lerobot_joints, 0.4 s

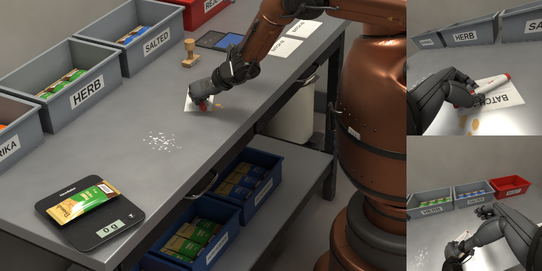R joints 6 0 5 145 66 -40 15, 418 -271 293, 70 24 -67, 13 -97 -20, 81, tips 13 -10 103, 18 89 104, 3 90 105, -11 90 102. L joints -31 84 2 79 25 -23 8, 511 -257 15, -1 -55 -84, -100 2 0, 5, tips 13 -27 104, 13 -51 105, 6 -38 52, -8 -36 47. Torso joints 255. Camera 813 1327 974, -16 -82 -56, -97 23 -6
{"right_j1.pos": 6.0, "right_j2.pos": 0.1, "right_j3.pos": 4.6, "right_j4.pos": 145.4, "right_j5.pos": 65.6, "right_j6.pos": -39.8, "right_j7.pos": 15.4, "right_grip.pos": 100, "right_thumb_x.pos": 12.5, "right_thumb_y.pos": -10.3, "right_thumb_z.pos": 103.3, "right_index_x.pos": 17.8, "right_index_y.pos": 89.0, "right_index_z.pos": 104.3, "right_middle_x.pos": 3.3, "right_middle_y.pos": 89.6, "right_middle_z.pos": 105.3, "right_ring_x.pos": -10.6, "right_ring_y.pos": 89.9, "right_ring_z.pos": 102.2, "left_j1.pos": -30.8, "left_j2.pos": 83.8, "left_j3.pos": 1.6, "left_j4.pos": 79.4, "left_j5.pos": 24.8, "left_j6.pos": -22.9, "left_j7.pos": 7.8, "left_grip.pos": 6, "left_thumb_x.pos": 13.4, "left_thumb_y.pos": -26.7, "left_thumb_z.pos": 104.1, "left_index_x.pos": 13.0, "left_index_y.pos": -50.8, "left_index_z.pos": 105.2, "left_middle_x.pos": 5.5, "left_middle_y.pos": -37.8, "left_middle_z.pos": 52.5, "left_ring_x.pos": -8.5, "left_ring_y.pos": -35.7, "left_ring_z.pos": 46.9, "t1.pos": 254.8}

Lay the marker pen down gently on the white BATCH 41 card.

{"right_j1.pos": 6.0, "right_j2.pos": 0.2, "right_j3.pos": 4.6, "right_j4.pos": 145.4, "right_j5.pos": 65.6, "right_j6.pos": -39.8, "right_j7.pos": 15.4, "right_grip.pos": 100, "right_thumb_x.pos": 12.5, "right_thumb_y.pos": -10.3, "right_thumb_z.pos": 103.3, "right_index_x.pos": 17.8, "right_index_y.pos": 89.0, "right_index_z.pos": 104.3, "right_middle_x.pos": 3.3, "right_middle_y.pos": 89.6, "right_middle_z.pos": 105.3, "right_ring_x.pos": -10.6, "right_ring_y.pos": 89.9, "right_ring_z.pos": 102.2, "left_j1.pos": -30.7, "left_j2.pos": 83.7, "left_j3.pos": 1.7, "left_j4.pos": 79.5, "left_j5.pos": 24.7, "left_j6.pos": -23.0, "left_j7.pos": 7.9, "left_grip.pos": 10, "left_thumb_x.pos": 13.2, "left_thumb_y.pos": -23.2, "left_thumb_z.pos": 104.3, "left_index_x.pos": 12.2, "left_index_y.pos": -53.9, "left_index_z.pos": 105.2, "left_middle_x.pos": 5.5, "left_middle_y.pos": -37.3, "left_middle_z.pos": 52.9, "left_ring_x.pos": -8.5, "left_ring_y.pos": -35.3, "left_ring_z.pos": 47.3, "t1.pos": 254.8}
